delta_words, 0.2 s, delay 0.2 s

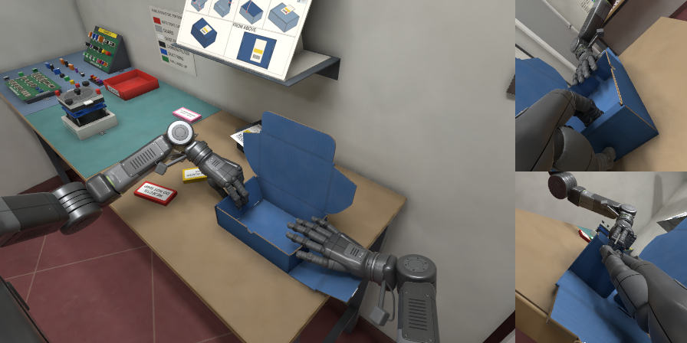R 113 650 434, -45 82 35, -67 -57 48, 29, tips 56 104 74, 27 143 98, 4 153 102, -18 145 98, -44 123 83. L -82 603 595, 33 94 -10, -73 32 60, 22, tips 16 -31 123, 23 -68 125, 6 -68 124, -10 -42 57, -21 -41 52. Base. Camera 643, -2 64 77, 100 3 0

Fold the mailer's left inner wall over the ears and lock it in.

R left 1 down 13 near 4 tipnear 2 tipright 1 open 1t499500501i503501496m500500500r500500499l504495507 L left 3 down 15 away 2 tipaway 1 tipleft 2 close 19t500496499i499506499m500506499r499500499l500500500 B500500500
